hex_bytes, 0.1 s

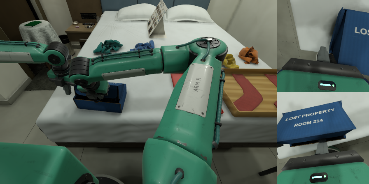R -167 445 404, 4 94 35, 99 0 -11, 0. L -338 459 441, -16 99 -2, 98 15 -12, 0. Base. Camera 1262, 1 72 70, 100 -2 0

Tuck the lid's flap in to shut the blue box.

7DE7FF82B800800800FF07DC7F882D84F816807FFF800800800
